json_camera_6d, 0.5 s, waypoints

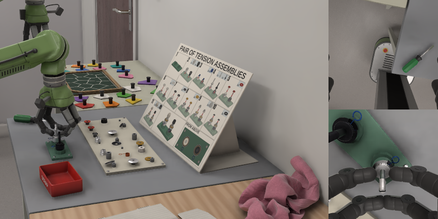R -292 69 1495, 1 92 38, -94 -12 31, 12, tips 18 -14 131, 18 14 131, -18 6 129, -18 -6 129. L -407 -189 1721, -2 95 32, 48 29 -83, 126, tips 18 74 147, 18 -74 147, -18 -74 147, -18 74 147. Base. Camera 587, 2 -95 -32
{"right": {"position": [-0.292, 0.069, 1.495], "rotation": [-0.330, 0.367, -0.870, -0.944, -0.118, 0.308], "gripper": 0.012, "thumb": [0.018, -0.014, 0.131], "index": [0.018, 0.014, 0.131], "middle": [-0.018, 0.006, 0.129], "ring": [-0.018, -0.006, 0.129]}, "left": {"position": [-0.407, -0.189, 1.721], "rotation": [0.877, -0.138, 0.459, 0.479, 0.294, -0.827], "gripper": 0.126, "thumb": [0.018, 0.074, 0.147], "index": [0.018, -0.074, 0.147], "middle": [-0.018, -0.074, 0.147], "ring": [-0.018, 0.074, 0.147]}, "base": [0.000, 0.000, 0.000]}

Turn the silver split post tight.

{"right": {"position": [-0.287, 0.070, 1.493], "rotation": [-0.593, 0.317, -0.741, -0.805, -0.204, 0.557], "gripper": 0.000, "thumb": [0.018, -0.003, 0.124], "index": [0.018, -0.004, 0.120], "middle": [-0.018, -0.008, 0.120], "ring": [-0.018, 0.008, 0.120]}, "left": {"position": [-0.407, -0.189, 1.721], "rotation": [0.877, -0.138, 0.459, 0.479, 0.294, -0.827], "gripper": 0.126, "thumb": [0.018, 0.074, 0.147], "index": [0.018, -0.074, 0.147], "middle": [-0.018, -0.074, 0.147], "ring": [-0.018, 0.074, 0.147]}, "base": [0.000, 0.000, 0.000]}
